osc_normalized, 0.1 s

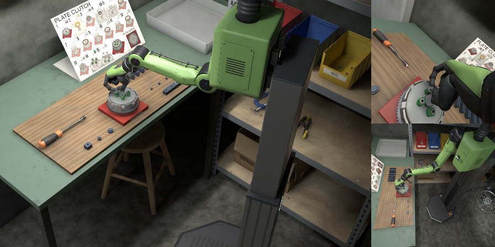R 586 -174 966, 0 0 -100, 100 -6 0, 0, tips 11 37 107, 25 53 109, 7 44 73, -10 41 65. Base. Camera -223 1238 2317, 24 -68 -69, -93 -37 4

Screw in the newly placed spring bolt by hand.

[0.000, 0.000, 0.000, 0.000, 0.000, 0.000, 1.00, 0.000, 0.000, 0.000, -0.006, 0.004, -0.007, 0.000, 0.000, 0.000, 0.000, 0.000, 0.000, 0.000, 0.000, 0.000]
